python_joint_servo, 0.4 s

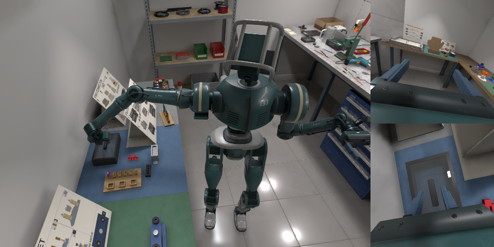R joints 59 100 -108 51 -79 70 120, 39 -795 91, -45 -9 -89, -20 98 -1, 42. L joints -23 5 78 140 -93 63 -31, 272 482 309, 99 11 -7, 11 -99 5, 110. Torso joints 483. Base. Camera 934 -188 1029, -75 -9 -65, -9 100 -4
right.servo_j([1.037, 1.741, -1.877, 0.888, -1.386, 1.221, 2.099])
right.gripper.move(0.042)
left.servo_j([-0.406, 0.095, 1.359, 2.446, -1.631, 1.097, -0.545])
left.gripper.move(0.110)
torso.move(0.483)
base.move(0.000, 0.000, 0.000)

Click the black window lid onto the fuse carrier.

right.servo_j([1.019, 1.691, -1.943, 0.842, -1.317, 1.176, 2.087])
